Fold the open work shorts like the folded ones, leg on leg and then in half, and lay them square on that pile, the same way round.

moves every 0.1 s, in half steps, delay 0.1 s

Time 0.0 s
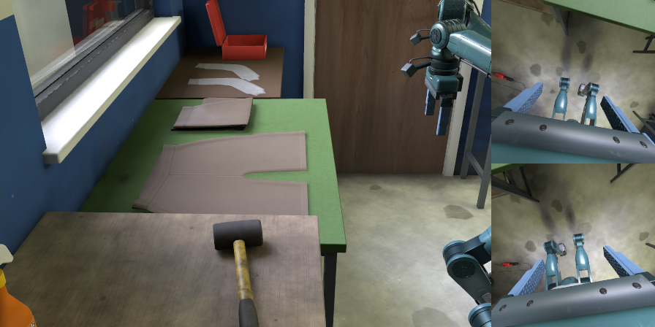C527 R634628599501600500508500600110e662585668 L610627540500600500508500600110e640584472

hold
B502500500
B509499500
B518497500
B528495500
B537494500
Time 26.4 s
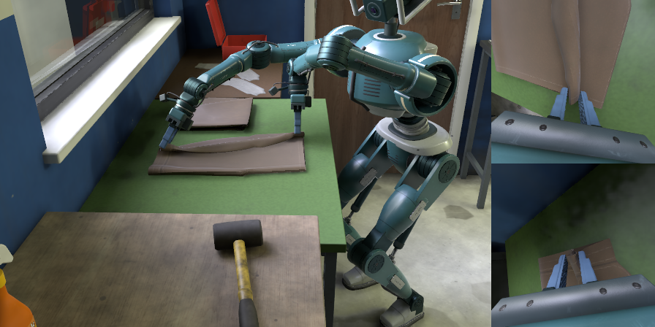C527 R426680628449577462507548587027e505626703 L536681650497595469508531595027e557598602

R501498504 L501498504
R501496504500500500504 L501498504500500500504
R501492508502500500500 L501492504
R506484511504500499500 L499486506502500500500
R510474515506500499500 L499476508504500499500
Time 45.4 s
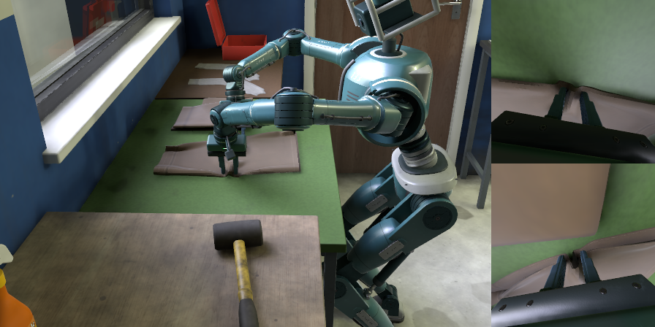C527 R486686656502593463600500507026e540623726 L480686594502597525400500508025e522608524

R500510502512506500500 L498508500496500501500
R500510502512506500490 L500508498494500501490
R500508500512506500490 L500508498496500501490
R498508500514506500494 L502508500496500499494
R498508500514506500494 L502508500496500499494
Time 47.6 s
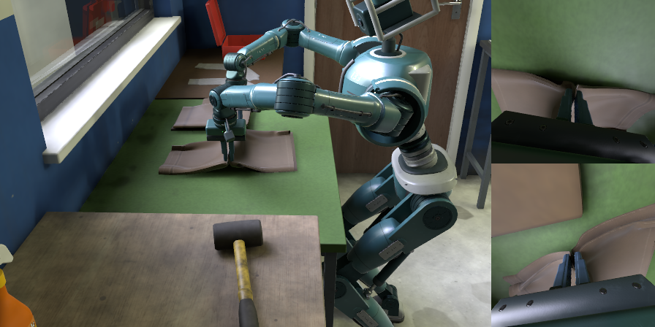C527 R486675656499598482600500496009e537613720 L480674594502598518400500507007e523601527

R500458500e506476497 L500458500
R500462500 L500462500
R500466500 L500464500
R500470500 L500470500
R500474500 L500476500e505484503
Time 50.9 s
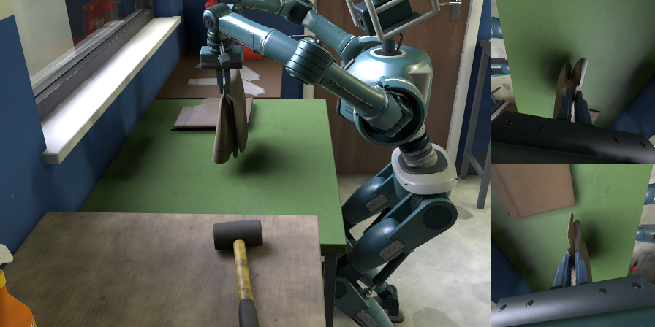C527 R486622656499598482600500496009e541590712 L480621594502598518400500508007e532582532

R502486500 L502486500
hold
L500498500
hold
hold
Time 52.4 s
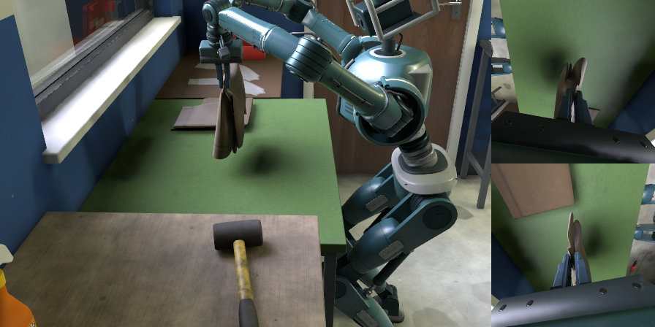C527 R486619656499598482600500496009e541589711 L480618594502598518400500508007e532581533

hold
hold
hold
hold
hold
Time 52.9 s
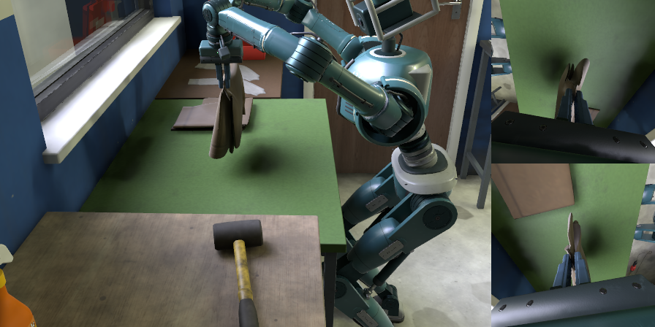C527 R486619656499598482600500496009e541589711 L480618594502598518400500508007e532581533

hold
hold
hold
hold
hold
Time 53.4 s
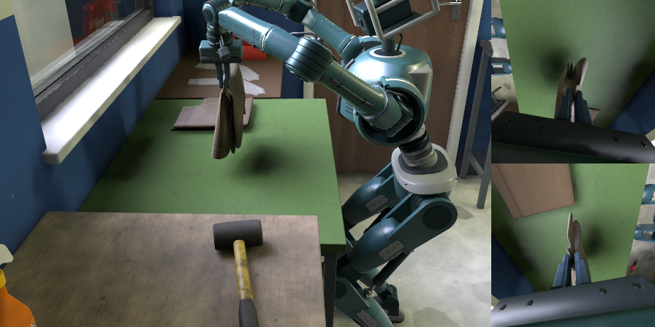C527 R486619656499598482600500496009e541589711 L480618594502598518400500508007e532581533

hold
hold
hold
hold
hold
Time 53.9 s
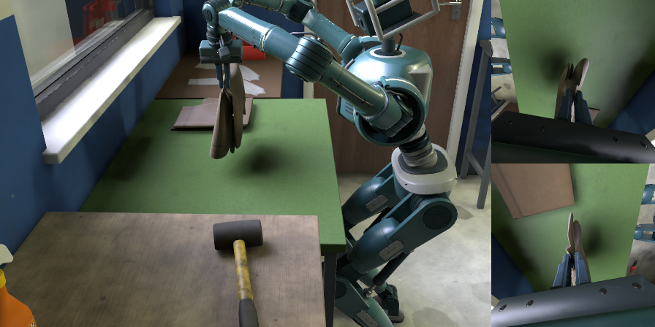C527 R486619656499598482600500496009e541589711 L480618594502598518400500508007e532581533

hold
hold
hold
hold
B500498500
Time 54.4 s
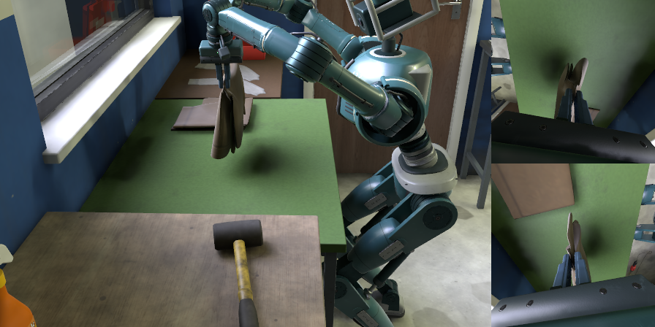C527 R486619656499598482600500496009e541589711 L480618594502598518400500508007e532581533

B500494500
B499489500
B499484501
R500498502 B499479501
B499475501
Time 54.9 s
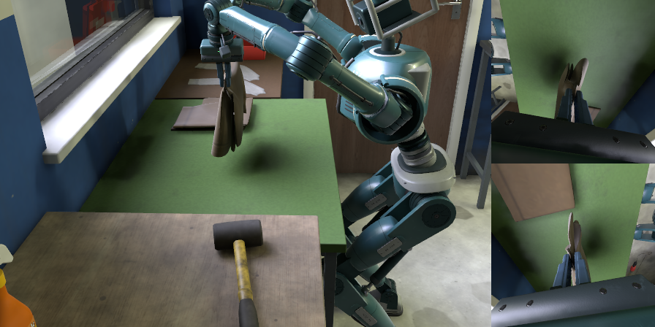C527 R487618660499598482600500497009e542589715 L481618598502598518400500508007e533581537

B499471501
B498468501
B498465501
B498464501
B498462501
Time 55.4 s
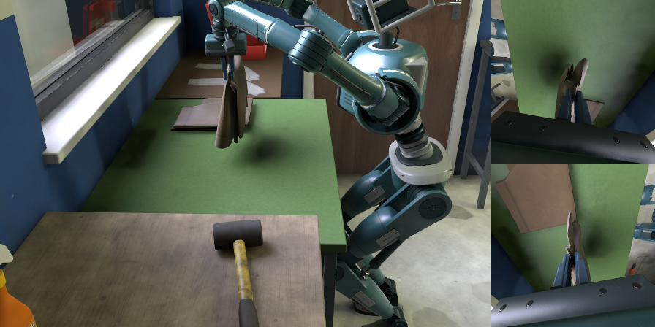C527 R488618675499598482600500497009e544589730 L483618613502598518400500507007e535581553

B498462501
B498462501
B499464501
B499466501
B498468501
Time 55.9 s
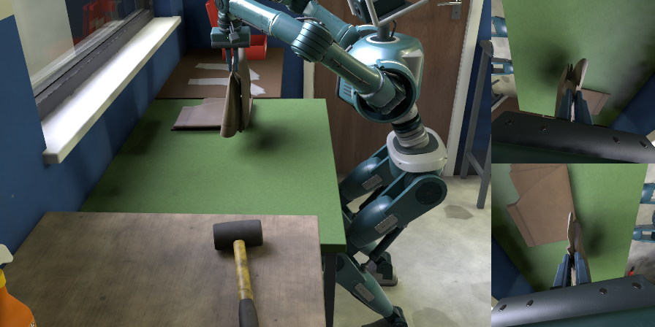C527 R491618694499598482600500497009e546589750 L485618632501598518400500507007e538581572

B498471501
B499475500
B499479500
B499484500
B499489501
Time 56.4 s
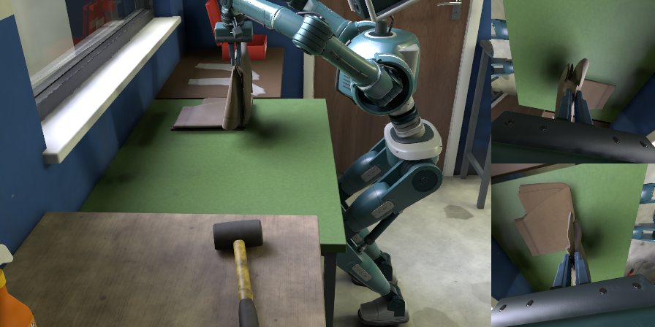C527 R492618709499598482600500497009e547589764 L487618646501598518400500507007e540581587

B500494500
hold
hold
hold
hold
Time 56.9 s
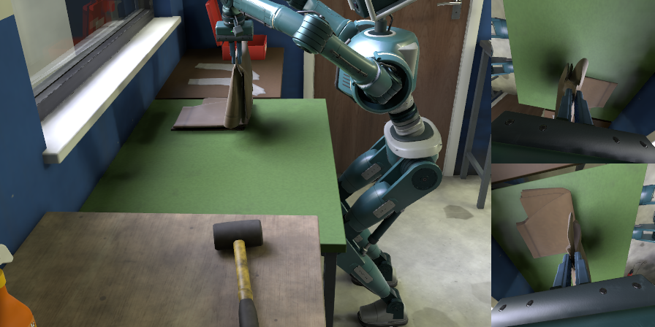C527 R493618712499598482600500497009e548589767 L488618649501598518400500507007e540581590

hold
hold
hold
hold
hold
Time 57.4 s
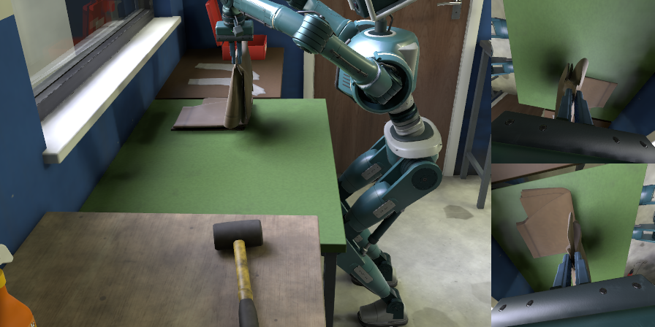C527 R493618711499598482600500497009e548589767 L488618649501598518400500507007e540581590

hold
hold
hold
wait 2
R496500503 L496500503500500502500
R492500503500500502500 L492500503
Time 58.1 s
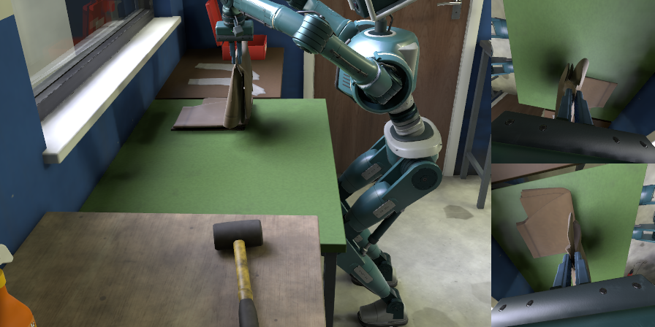C527 R493618712499598482600500497009e548589767 L488618649501598518400500507007e540581590

R489500506501500506500 L489500506501500504500
R485500508501500508500 L485500508501500506500
R482498513501500508500 L480500513499500508500
R476500516501500508500 L476500514500500510500
R472500516500500510500 L472500514502500512500
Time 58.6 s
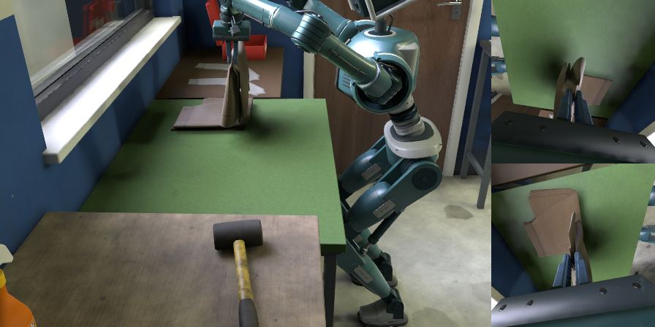C527 R489618714494598483600506498009e548589767 L483618652496598518400495507007e539582592

R468500517500500512500 L468500517502500512500
R466500519500500514500 L466500519502500512500
R465502521502502514500 L464500519500500514500
R463500522502502514500 L461500522500500516500
R459500522502500516500 L459502522502500516500
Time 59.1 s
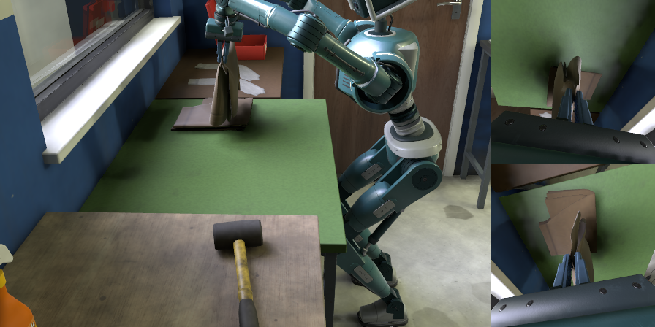C527 R480619719483597484599517497009e548591768 L475618656485597519402483507007e537582596

R457500523501500518500 L457502523502500516500
R457500523501500518500 L457500523503500518500
R457500525503500518500 L455500525501500518500
R457500525502500516500 L455500525501500518500
R455500525500500516500 L455500525503500518500
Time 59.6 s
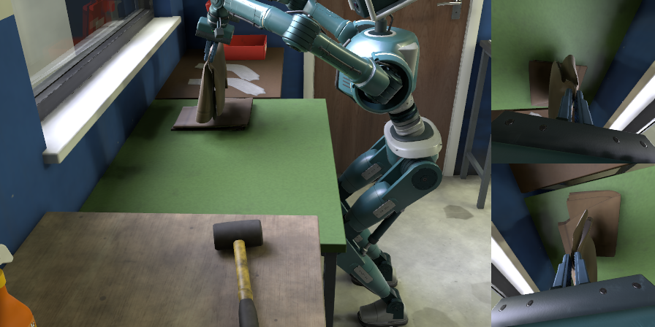C527 R469619724468594485595532498008e547592769 L463619662471594520405469507007e534584602

R455500525501500518500 L455500525503500518500e496502525
R457500525503500518500 L455502525503500518500
R457500525503502518500 L457500525503500518500
R457500525503502518500 L457500523501498518500
R459500524500500516500 L457500523501498518500
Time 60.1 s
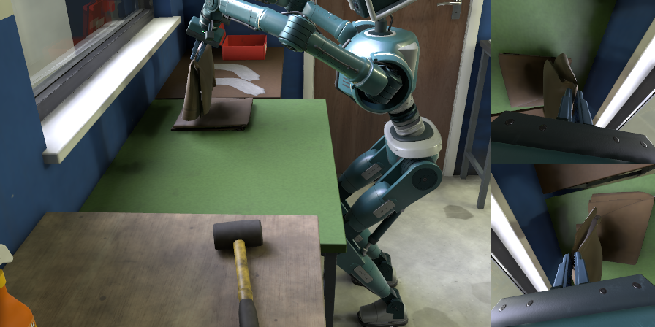C527 R457620730455588486589546498008e546595770 L451619668457588522411455507007e532585609

R463500524500500516500 L461500522502500516500
R463500522502500516500 L463500520502500514500
R466500517502500514500 L464498517502500514500
R468500517502500512500 L466500517500500514500
R472498516500500512500e498502500 L470500517502500512500
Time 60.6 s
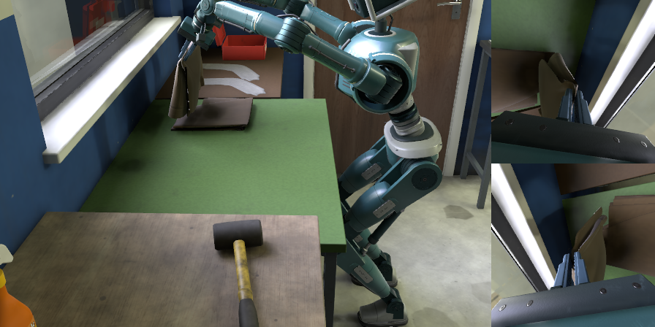C527 R447620736444581487582557499008e544598770 L441619674446581522418443506007e529588616

R474500514500500510500 L476500516502500512500
R478500513501502510500 L479500511501500510500
R483500509501500508500 L481500509501500508500
R487498506501500506500 L485500506501500506500
R491498507 L491498505
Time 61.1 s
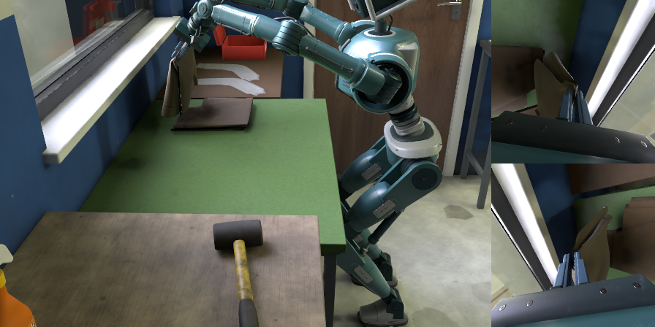C527 R441620739437577487577563499007e544599769 L434620677439576523423437506007e528591621

R496498503500500502500
hold
L500500500
hold
hold
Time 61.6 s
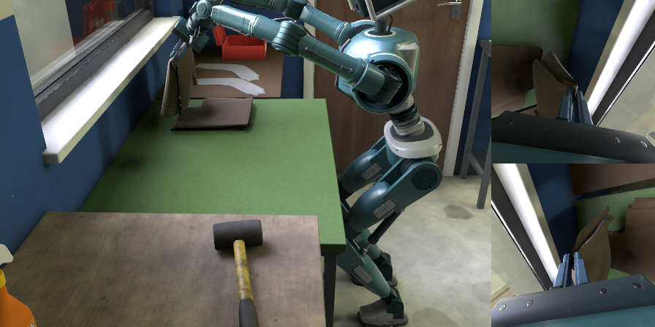C527 R440620740436576487577564499007e543599769 L433620677439576523423436506007e527592622

hold
hold
hold
hold
hold
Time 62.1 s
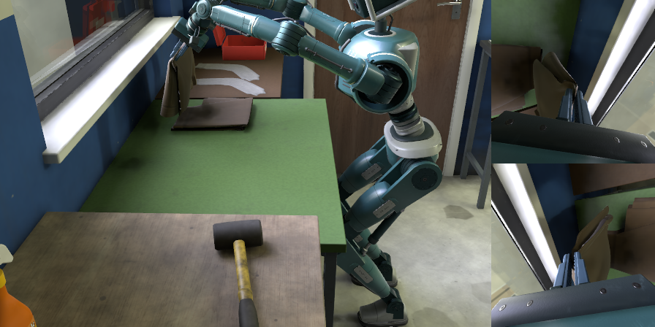C527 R440620740436576487577564499007e543599769 L433620677439576523423436506007e527592622

hold
hold
hold
hold
hold
hold
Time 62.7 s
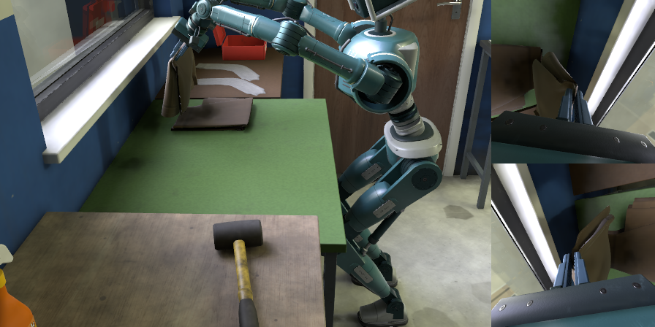C527 R440620740436576487577564499007e543599769 L433620677439576523423436506007e527592622

hold
hold
hold
R496500501500500502500 L494500501499500504500
R488502502501500504500 L488502502499500506500
R482506501501500506500 L482506501501500506500
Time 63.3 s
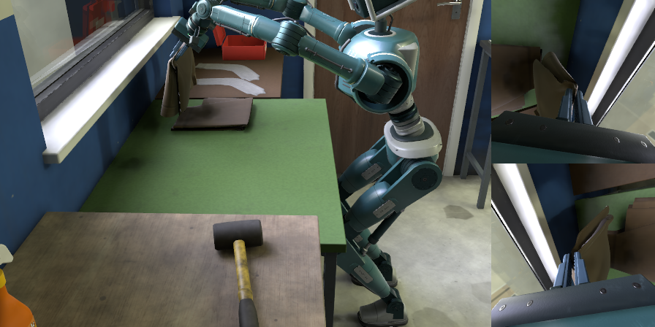C527 R439620740436576487576564499007e543599769 L433620677438575523424435506007e527592622

R478508501501500508500 L478508501501500508500
R474510504500500510500 L476508502501500510500
R474510504500500510500 L474510502501500510500
R474510504501500510500 L472512502501498510500
R476510502501502510500 L474512502501498510500
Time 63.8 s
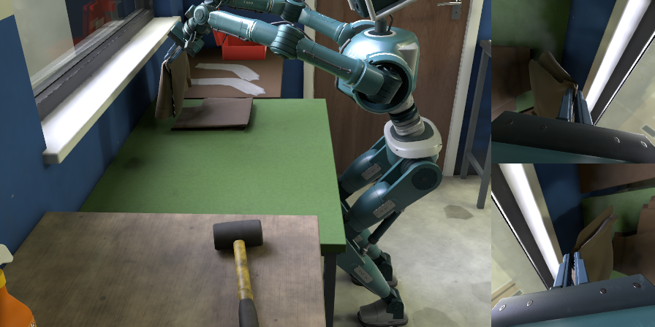C527 R433623740431571487572569499007e541602768 L427622678433570523429430506007e526595624

R480512503501502510500 L480512503499500508500
R484512502501500508500 L484510500499500508500
R488514502501500508500 L488512502501500508500
R490516500499500506500 L490516500501500506500
R492518501501500506500 L492518499501500506500
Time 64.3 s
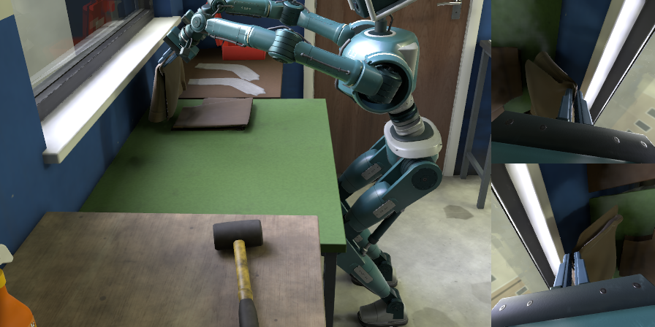C527 R428626740426566488566575500007e540605767 L422625678428565523434425505007e525599625

R494518503501500506500 L494518501501500506500
R496518501501500506500 L496520501501500506500
R496520501 L496518501
R496518501500500502500 L496518499501500504500
R498514500498500502500 L498514498
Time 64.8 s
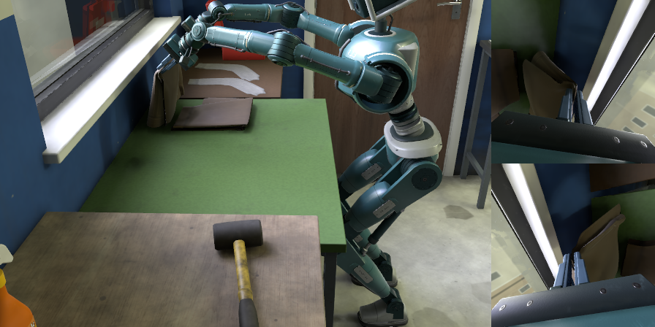C527 R427631741423563488563578500007e540608769 L420631679425562524437422505007e524600623

R502510500 L502512500
R508508499500500502500 L506508499
R512508500 L512506498
R518506499 L518506497
R522506499 L522504499
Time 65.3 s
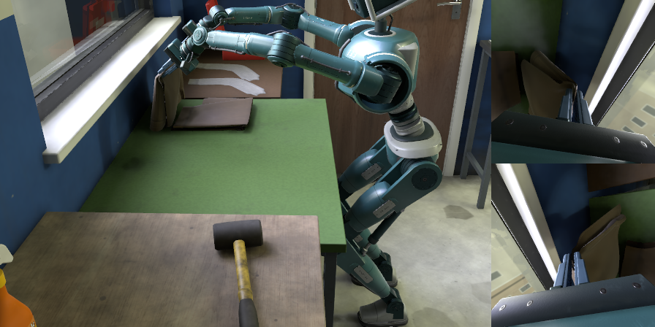C527 R428635740422562488562578500007e541609772 L421634678425561524438422505007e524600621

R524504498 L526506498
R528504496 L528506498e512470484
R530504498 L530506496
R530506498 L530506496
R530510498 L530508498e507488479
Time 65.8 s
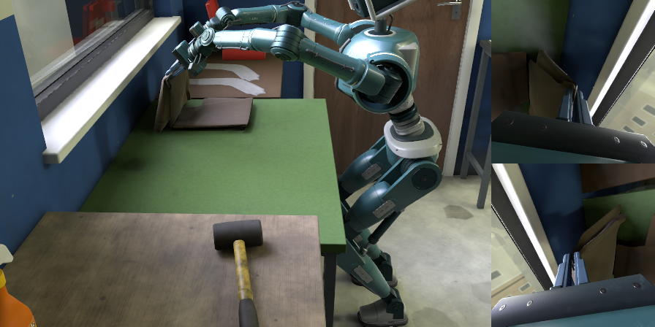C527 R434636740422561488562579500007e545608777 L428636678424561524438421505007e526593616

R532510497 L532510497e504494475
R534510497e523490521 L536510497
R538512496e523490521 L540512496
R542516496e524500525 L542516496e508490474
R542518496 L542516496e504500471
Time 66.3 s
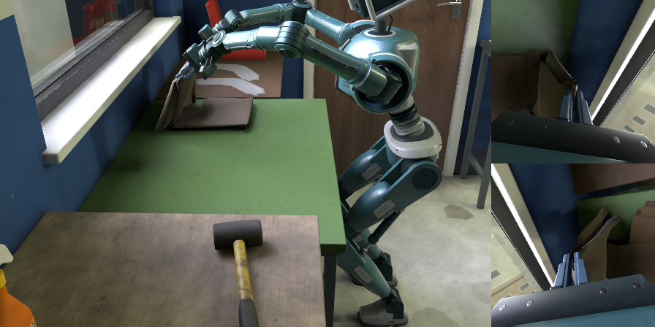C527 R443639739422561488562579500007e551607783 L437639677424561524438421505007e529589611

R538516496 L540516494e504498475
R532512497 L532512495e506494483
R526508498 L524508498
R514504500 L514504498
hold
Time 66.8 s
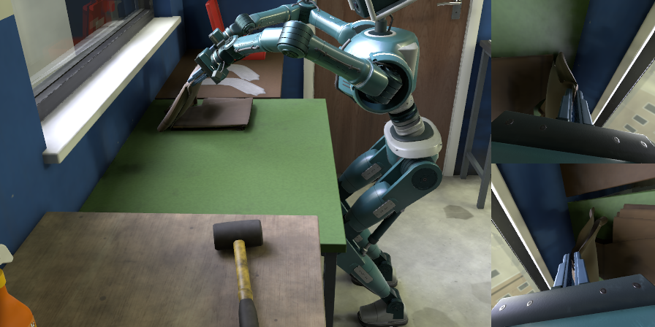C527 R452643739422562488562578500007e556608789 L446642677424561524438421505007e530588605

hold
L500500500
hold
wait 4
R510506499 L510504499
R522512497 L520510499
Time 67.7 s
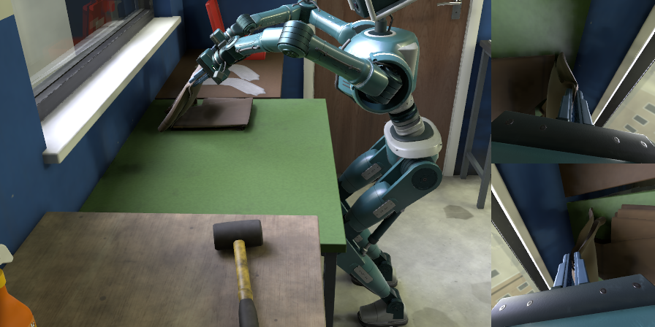C527 R453643739422562488562578500007e557608789 L447643676425561524438422505007e530588605

R530516498500500502500 L528516498500500502500
R532518497 L534520497
R536522497500500502500 L536522495498500502500
R538524496500500502500 L536522495
R536524499500500502500 L536522497500498502500
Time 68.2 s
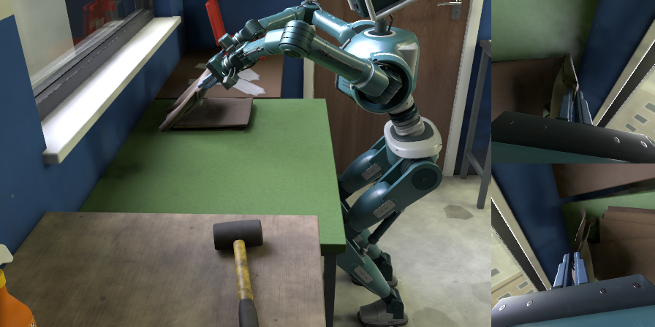C527 R461648738421560488561579500007e561610793 L455648676424560524439421505007e531588602

R534524497500500502500 L536524497501498504500
R532522497501500504500 L534524497501500504500
R530522498 L530524496e499502494
R530524498500500502500 L528522496500500502500
R528524498500500502500 L528522498499500504500
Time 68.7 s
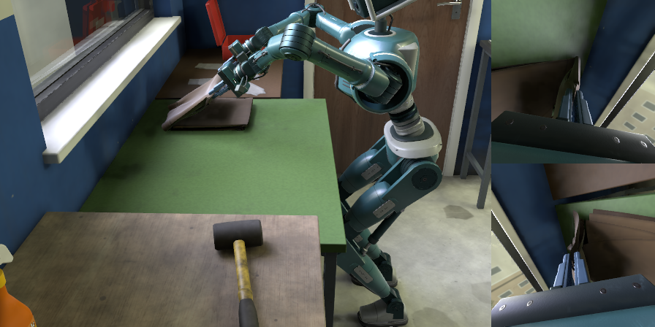C527 R470654737420559489559581500007e566614797 L463654675422558524441419504007e531589599

R528524498501500504500 L528524498501500504500
R528524498501500504500 L528524496501500504500
R528524496499500504500 L528526496
R526524496 L528524496501500504500
R526524498501500504500 L526524496
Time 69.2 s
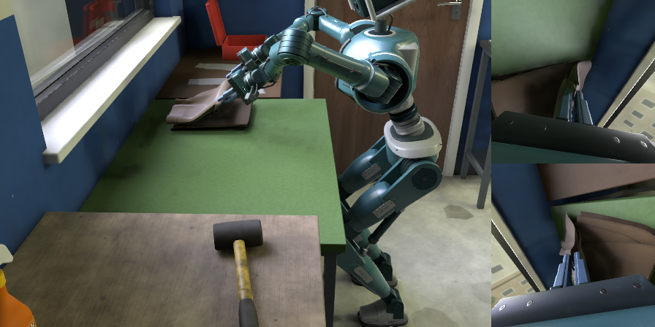C527 R477661737418556489556583500007e570618800 L471660675420555524444417504006e530592598

R526526498e513510508 L526526496501498504500
R526526498501500504500e511510504 L526526498
R526526498501500504500 L526528498499500504500e493510507
R524526498501500504500 L524524496
R522524499 L522522497501500504500
